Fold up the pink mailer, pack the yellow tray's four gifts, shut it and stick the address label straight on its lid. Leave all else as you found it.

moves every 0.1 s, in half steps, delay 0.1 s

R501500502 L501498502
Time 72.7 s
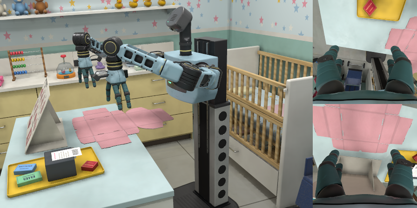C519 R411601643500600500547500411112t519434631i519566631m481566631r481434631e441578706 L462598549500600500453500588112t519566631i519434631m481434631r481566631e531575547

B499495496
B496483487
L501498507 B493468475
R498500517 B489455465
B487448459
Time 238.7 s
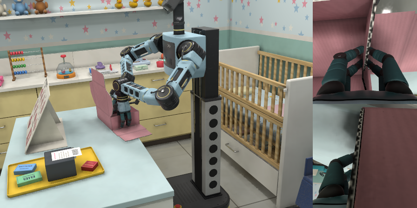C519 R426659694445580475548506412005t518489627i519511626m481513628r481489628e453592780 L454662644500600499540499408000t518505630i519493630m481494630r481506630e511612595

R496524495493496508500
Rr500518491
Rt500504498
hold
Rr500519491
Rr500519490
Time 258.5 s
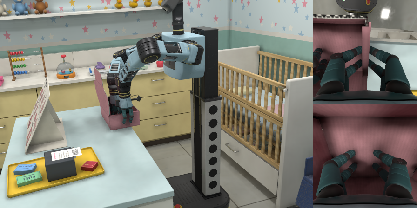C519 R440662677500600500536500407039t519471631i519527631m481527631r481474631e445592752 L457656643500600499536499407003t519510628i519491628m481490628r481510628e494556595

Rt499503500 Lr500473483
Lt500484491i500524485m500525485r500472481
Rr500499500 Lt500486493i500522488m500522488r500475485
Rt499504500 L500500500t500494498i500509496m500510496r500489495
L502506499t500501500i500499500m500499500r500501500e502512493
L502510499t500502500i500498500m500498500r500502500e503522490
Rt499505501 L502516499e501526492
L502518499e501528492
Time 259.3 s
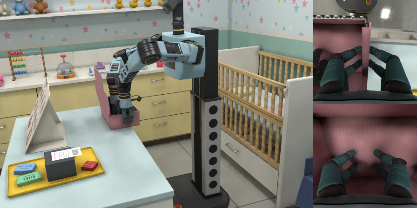C519 R440662678500600500536500407039t518472631i519527631m481527631r481473631e445592752 L457657643500600499536499407008t519512628i519488628m481488628r481512629e494557594

Rt500505500 L500518500e503528490
Rt500505500m500499501 L500514500e504528489
Ri500498500 L500512500e502524493
Li500501500e502516496
Rt499506499m500499500
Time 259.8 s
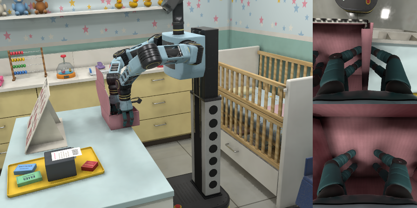C519 R440662678500600500536500407039t519472632i519527631m481527631r481473631e445592752 L457660643500600499536499407009t519513628i519488628m481488628r481512629e494563592

Lm500501500
Rm500498500
hold
Rt500505500i500498500 Li500501499m500501499
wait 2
Rr500501500 L500500497
hold
Lm500502500
Lt500499500
Li500502500
Rr500500501 Lm500502499
Rt501505500 L502502499
Ri500497500 Lt500507501i500494501m500494500r500507501
Lt500510502i500490502m500490502r500510502
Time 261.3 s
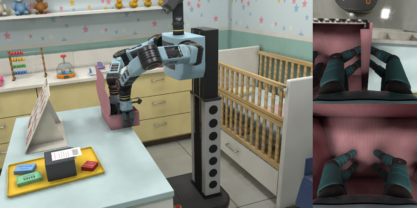C519 R440662678500600500537500407037t518474631i519527631m481527631r481474631e445592752 L457660643500600499536499407008t519512628i519488628m481488628r481512629e495563592

Lt500509502i500487502m500488502r500510502
Rt500504500r500499500 Lt500506501i500492501m500492502
Lt500503501i500496501m500496501
hold
Lr500502500
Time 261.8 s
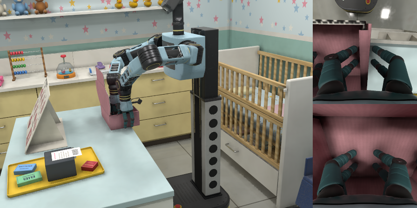C519 R440662678500600500537500407037t519474631i519527631m481527631r481473631e445592752 L458660643500600499536499407032t519524631i519476631m481476631r481524631e495564592

Rt500503500 Lt500501500
L497494500r500501500
L497480500
Rt500503499 L496468498
Rm500499500 L496462498
L496466498
Rt500502500 L497476500
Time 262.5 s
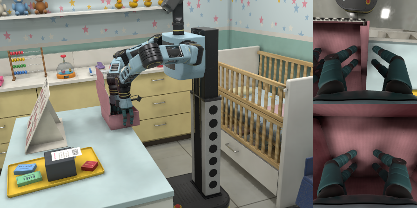C519 R440662677500600499536500407035t519475630i519526631m481526631r481473631e445593752 L457656643500600499536500407033t519524631i519476631m481476631r481524631e496562591

hold
Rt500501501r500501501
Rt500500501
Ri500499501
L500500500
Rt500499501m500501500 L499486498
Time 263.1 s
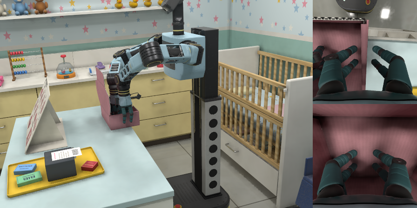C519 R440662677500600500536500407034t519475631i519526631m481526631r481473631e445592752 L457653643500600499536499407033t519524631i519476631m481476631r481524631e496560591

Rt500498500r500502500 L496466498
L493442498
L492428496502500499500
Rt500497501i500500501 L497436482
L500454467
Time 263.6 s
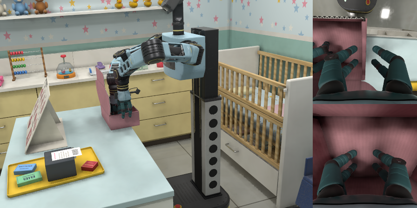C519 R440662677500600499536499407034t519475631i519526631m481526631r481472631e445593752 L456645642500600500536500407033t519524631i519476631m481476631r481524631e498557589

Ri500501500 L503486465
Rr500503501 L502510473500500500500
Rt500496501 L500526487
L499528496
hold
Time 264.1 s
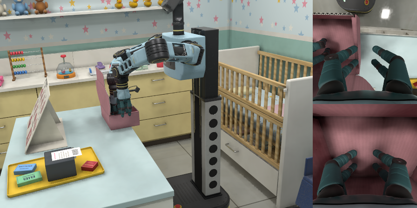C519 R440662677500600500536500407035t519475631i519526631m481527631r481473631e445593752 L456642637500600501536501407032t519524631i519476631m481476630r481524631e503556586

Rt500495501i500501501 L500522497m500499501
Ri500501501
Rt500494501 Lm500498502
Rr500503500 Li500498502
hold
Lm500497502
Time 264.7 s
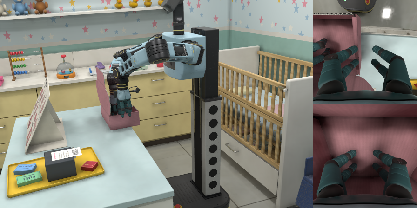C519 R440662677499600500536500407036t519474631i519526631m481527631r481473631e445593752 L456643637499600502536502407032t519524631i519477630m481477630r481524631e503556585

Li500498502
Ri500502501 Lm500497502
Rt500495501 Li500497502
L500512497m500496502
Rt500494501 L500502497i500497503m500496503
Rt500494502 L498490501
L495482514
L491478527e480482520
Rr500504500 L490478536i500501499m500500499
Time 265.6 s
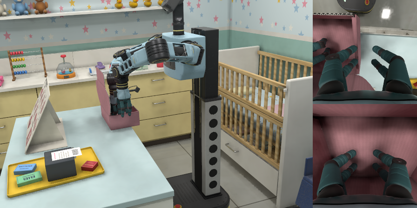C519 R440662677500600500536500407037t519473631i519526631m481526631r481473631e445592752 L456641638500600501536501407035t519524631i519474633m481473633r481524631e502555586

L491486535i500502498m500502498
Ri500503501 L496494524500502500500
Lm500502499
Rr500504500
Ri500503501
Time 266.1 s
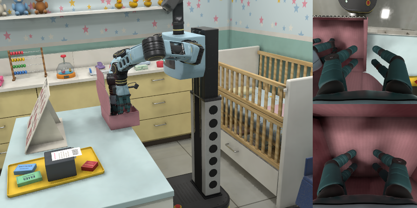C519 R440662677500600500536500407037t519473631i519526631m481527631r481473631e445592752 L455639643500600500535500406033t519524631i519476631m481475631r481524631e499554589

Rr500505500
Ri500504501
L500514500
L500534500
L498556501
L498570501
L498570501
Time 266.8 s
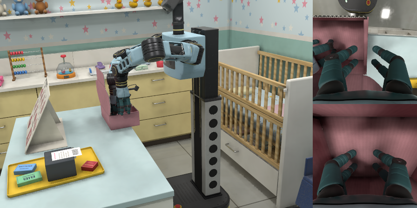C519 R440662677500600500536500407037t519474631i519526631m481527631r481473631e445592752 L455643643500600500535500406033t519524631i519476631m481476631r481524631e498556589

L500562500
Rr500505499 L500544500
Ri500504501
hold
Rt499495501r500501500
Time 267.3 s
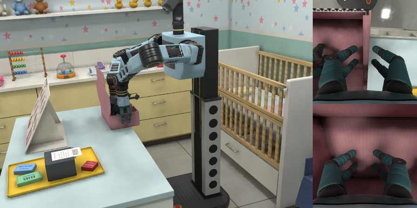C519 R440662677500600500536500407037t519473631i519526631m481526631r481476631e445592752 L454654643500600500535500406033t519524631i519476631m481476631r481524631e496561591

Ri500505501r500497500
hold
R501506504 Lt500495500i500505500m500506500r500495500
R502478506r500498501
R503444508t500495501i500506502 Lt500495500i500505500m500506500
R505404506t500497500i500502500r500499500 Lt500495500i500505500m500506500r500496500
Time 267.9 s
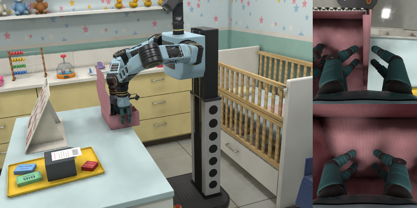C519 R440662678501600500536500407040t518472632i519528631m481527631r481474631e445592752 L454655643500600500535500406026t519521631i519479631m481479631r481521631e496561591

R507378509t501503499i500498499 Lt500495500i500505500m500506500r500496500
R511366514t501504499i500496499 Lt500495500i500505500m500506500r500496500
R510370530t500504499 Lt500495500i500505500m500506500r500496500
R512384561t500502500 Lt500495500i500505500m500506500r500496500
R515402595 Lt500501500i500505500m500506500r500496500
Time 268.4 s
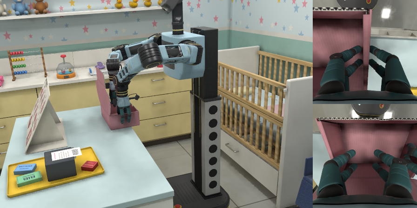C519 R441640680500600499536499407039t519472631i519528631m481527631r481473631e443583757 L454654643500600500535500406012t519514631i519486631m481488631r481516631e496561591

R519418622 Lt500501500i500505500m500501499r500496500
R521428635 L501494502i500506500r500495500
R521434641502502499500 L503480500t500491497i500510496m500513495r500489496
R515436640499506498500 L502462499t500482492i500523486m500527486r500476487
R500436637488512497500 L498444494500502500500t500475486i500534475m500537475r500465476
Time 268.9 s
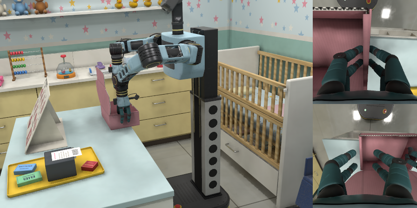C519 R444623702499600498536498407038t519473631i519527631m481527631r481473631e448576778 L454654643500600500535500406006t519513631i519491632m481490631r481512632e496561591

R478436628475522494500 L487440483500506500500t500476486i500534474m500536474r500465475
R457438614461530492500 L467454465500514500500
R440442602451538490500 L450474445500520500500r500466476
R430446592446540489500 L437490432500524500500t500478488i500535474
R431450584447540490500 L432500426500528500500r500467477e497514500
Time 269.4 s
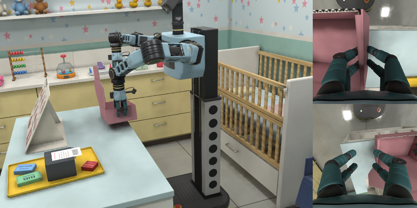C519 R438609727502597475518475405038t519473631i519527631m481527631r481473631e475570808 L449644637500600500528500404003t519510629i519491631m481491631r481510630e499558588

R440456572454536493500 L431504424500528500500e491512507
R454466558464528495500 L431504424500530503500e488520507
R473478536478518497500 L431506424500528503500e487520510
L438512429500526503500m500537473
L450522442500520503500
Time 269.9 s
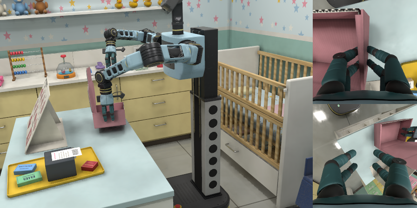C519 R428602739498587451499451413038t519473631i519527631m481527631r481473631e487567814 L436645624501600500510500401003t519510629i519491631m481491631r481510630e497561589

R502498499 L466534463500514503500
L481540479
L494540492498504501500
L500536497
L502528499
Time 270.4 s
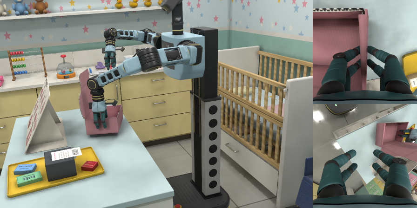C519 R427602740498586449497449414038t519473631i519527631m481527631r481473631e488568814 L428652617500600501500501400003t519510630i519491631m481492631r481511630e494567592

hold
hold
hold
L504500499
hold
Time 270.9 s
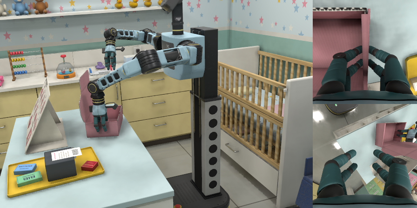C519 R427602740498586449497449414038t519473631i519527631m481527631r481473631e488568814 L428654617500600500500500400003t519510630i519492631m481492631r481511630e494568592

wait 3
R504498499
R506496498 L504498499
Lt500478488m500535474r500465476
hold
R504498499
L503500498
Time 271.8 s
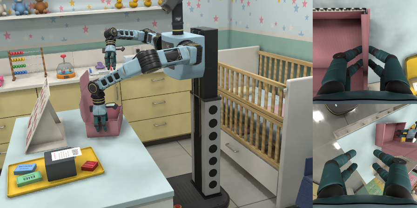C519 R428602740498586449497449414038t519473631i519527631m481527631r481473631e488567814 L429654617500600500500500400003t519510630i519492631m481492631r481511630e494568592

hold
Lt500481491i500531479m500531480r500469480
Lt500492496i500514493m500514493r500486493
Lt500501500i500499500m500499500r500501500
Lt500502500i500497500m500497500r500503500
Lt500504500i500495500m500495500r500504500
Lt500512500i500485500m500484500r500512500
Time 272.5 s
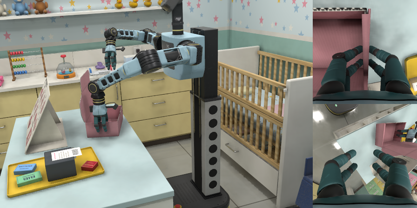C519 R428602740498586449497449414038t519473631i519527631m481527631r481473631e488567814 L429654616500600500500500400008t519513630i519489631m481490631r481514631e494568592

Lt500513500i500485499m500484499
Lt500507500i500490500m500490500r500507500
Li500497500
hold
hold
Lt500500501
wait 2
L503496500
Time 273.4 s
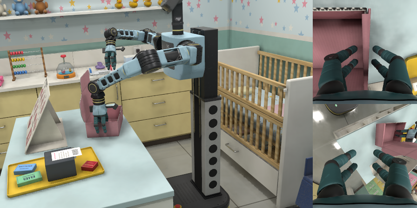C519 R428602740498586449497449414038t519473631i519527631m481527631r481473631e488567814 L429655616500600500500500400033t519525631i519476631m481475631r481524631e494568592

L503476500
L503448500
L506416495
L514392492500504500500
L542398473500518500500
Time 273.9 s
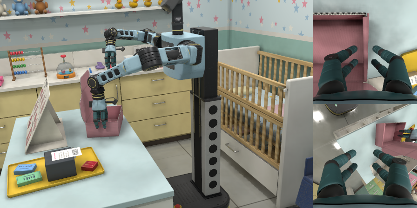C519 R428602740498586449497449414038t519473631i519527631m481527631r481473631e488567814 L429644616500600500500500400033t519525631i519476631m481475631r481524631e497563590

L574416452500532500500
L601438432502546499500
L618452421502552499500
L626460418500556497500
L626464418500556497500
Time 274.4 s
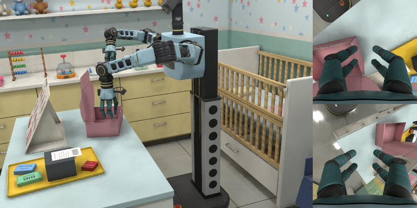C519 R428601740498586449497449414038t519473631i519527631m481527631r481473631e488567814 L444631605499600500475500403033t519525631i519476631m481475631r481524631e511557579

L626466418500556497500
L626466418500556497500e644522464
L627466416499558498500
L629466418499558498500
L629466418500558497500
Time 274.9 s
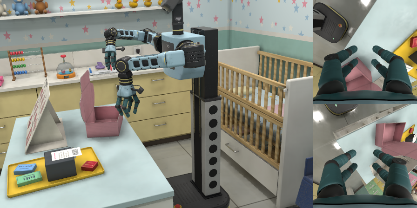C519 R428601739498586449497449414038t519473631i519527631m481527631r481473631e488567814 L471623587498600500437499422033t519525631i519476631m481475631r481524631e546562568

L629466418499556496500
L627466419499556496500
L626466418498556497500
L627466419498556497500e597574541
L627466419499556498500e584556543
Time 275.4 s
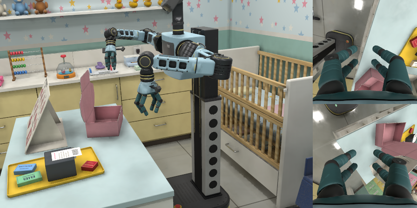C519 R428601739498586449497449414038t519473631i519527631m481527631r481473631e488567814 L496616570499600500413499451033t519525631i519476631m481475631r481524631e571576573

L616470428500552497500e572536540
L601476437499544496500e560510535
L570482456499530496500e537498522
Le521494511
L517494489499508498500
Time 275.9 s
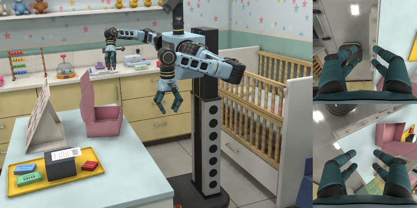C519 R428601739498586450497449414038t519473631i519527631m481527631r481473631e488567814 L512612559499600501403499476033t519525631i519476631m481475631r481524631e582581579

hold
hold
L503500500
B500501499
B499504494
B497509486
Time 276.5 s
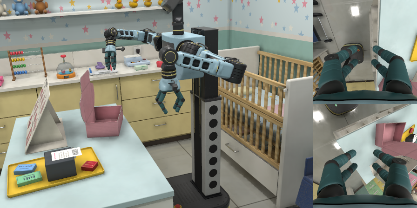C519 R428602739498586450497449414038t519473631i519527631m481527631r481473631e489568814 L513611558500600500402500478033t519525631i519476631m481475631r481524631e582581579

B495514476
B493519468
B492525460
B491530452
B490534444
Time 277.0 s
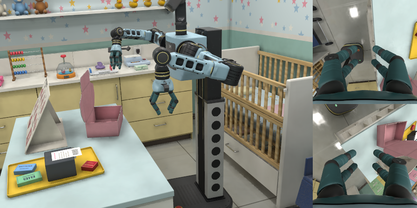C519 R439602744492586450488449415038t519473631i519527631m481527631r481473631e510568810 L504611554500600500401500489033t519525631i519476631m481475631r481524631e574581565

B489538438
B488542432
B487545427
B486548423
B486550419
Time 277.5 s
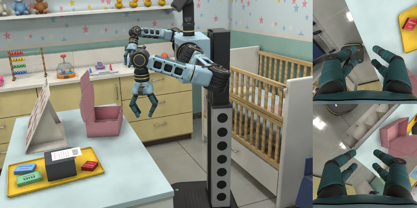C519 R461602749482586453470449419038t519473631i519527631m481527631r481473631e542568800 L485611549500600500401500510033t519525631i519476631m481475631r481524631e557580547

B486552416
B486553415
B485553414
B486553414
B486552415
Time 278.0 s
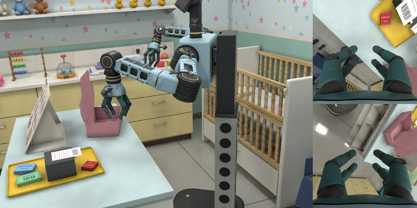C519 R497601746467586462445449434038t519473631i519527631m481527631r481473631e594568764 L453611550500600500409500542033t519525631i519476631m481475631r481524631e517580523

B486551417
B486549420
B487547424
B487544429
B488541435
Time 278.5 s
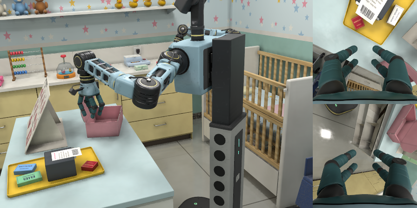C519 R523601736458586472429449450038t519473631i519527631m481527631r481473631e619568733 L430611558500600500424500565033t519525631i519476631m481475631r481524631e489580516

B489537441
B491532447
B492527455
B493523463
B494518471
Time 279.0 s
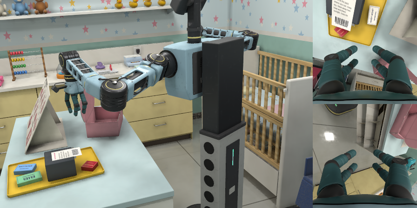C519 R541601723453586481421450466038t519473631i519527631m481527631r481473631e634568701 L413611568500600500439500579033t519525631i519476631m481475631r481524631e462580515

B495512479
B497507489
hold
hold
hold
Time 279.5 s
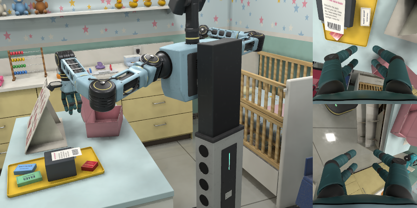C519 R546601718452586484419450471038t519473631i519527631m481527631r481473631e638568690 L409611572500600500444500583033t519525631i519476631m481475631r481524631e454580516

hold
hold
hold
R502506499e500508500 L502508499e500508500
R502522499e500522500 L502522499e500522500
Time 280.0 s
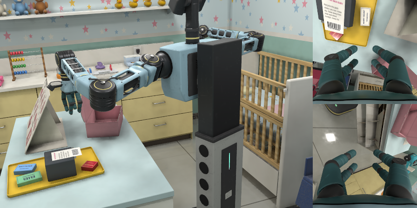C519 R546601718452586484419450471038t519473631i519527631m481527631r481473631e638568690 L409611572500600500444500583033t519525631i519476631m481475631r481524631e454581516

R502542499e500540500 L502540499e502540499
R502558499e502550499 L502558499e502552499
R502564499e502556499 L502564499e503556498
R502564499e502556499 L502564499e502556499
R503558498e500556500 L502558499e502556499
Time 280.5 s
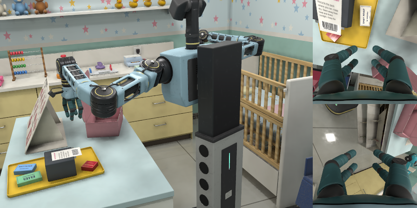C519 R546611719452586484419450471038t519473631i519527631m481527631r481473631e638577690 L409621573500600500444500583033t519525631i519476631m481475631r481524631e454590515

R503554498e500556500 L502552499e500556500
R502550499e500556500 L502550499e500556500
R502542499e498554501 L502542499e497554502
R502528499e498540501 L502528499e497540502
hold
